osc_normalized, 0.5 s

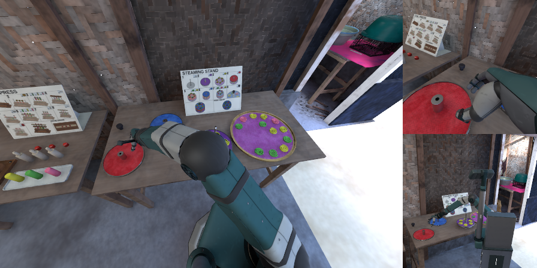R 216 702 102, -33 39 -86, 76 65 1, 53, tips 15 12 124, 22 81 125, 4 81 126. Base. Head 24 53. Camera 8 204 708, 55 25 -80, 41 -91 0

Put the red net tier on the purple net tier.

[-0.198, 0.169, -0.078, 0.044, 0.070, -0.003, -0.11, 0.000, 0.000, 0.000, 0.000, 0.000, 0.000, 0.000, 0.000, 0.000, 0.000, 0.000, 0.000, 0.000, 0.000]
